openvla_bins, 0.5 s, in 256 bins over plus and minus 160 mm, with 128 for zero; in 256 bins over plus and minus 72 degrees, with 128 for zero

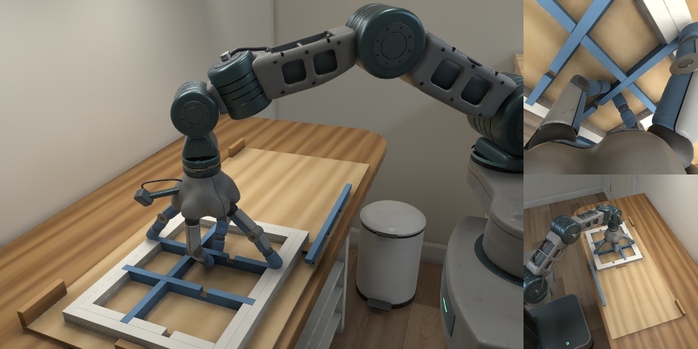R -86 136 779, 4 90 44, 39 -42 82, 12, tips 0 -14 157, 122 0 140, 0 17 157, -119 0 142. Camera 481, -3 -90 -43

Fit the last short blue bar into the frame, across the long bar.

137 102 121 128 121 124 38 128 125 128 130 128 127 128 130 128 123 128 124
